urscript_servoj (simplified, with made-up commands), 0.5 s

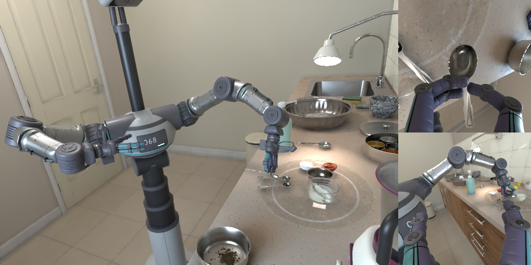R joints 143 54 35 107 28 -63 -12, 294 -95 232, -15 99 -7, 99 14 -4, 83, tips 0 -50 96, 8 49 97, -8 49 97. L joints 127 25 9 61 10 -57 97, 469 235 84, 28 -45 -85, 40 -75 53, 0, tips 0 8 85, 8 -2 84, -8 -6 85. Torso joints 289. Camera 1018 -223 509, -85 39 -36, 45 88 -12
right: servoj([2.4947, 0.9501, 0.6116, 1.8723, 0.4875, -1.0983, -0.2126])
right: rq_move(0)
right: set_thumb([0.000, -0.050, 0.096])
right: set_index([0.008, 0.049, 0.097])
right: set_middle([-0.008, 0.049, 0.097])
left: servoj([2.2193, 0.4365, 0.1553, 1.0629, 0.1799, -0.9910, 1.6894])
left: rq_move(253)
left: set_thumb([0.000, 0.008, 0.085])
left: set_index([0.008, -0.002, 0.084])
left: set_middle([-0.008, -0.006, 0.085])
set_torso([0.289])

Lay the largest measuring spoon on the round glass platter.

right: servoj([2.4939, 0.9502, 0.6115, 1.8722, 0.4873, -1.0982, -0.2133])
left: servoj([2.3204, 0.4325, -0.0071, 1.1693, -0.0871, -0.9424, 1.6000])
left: rq_move(254)
left: set_thumb([0.000, 0.005, 0.083])
left: set_middle([-0.008, -0.001, 0.082])
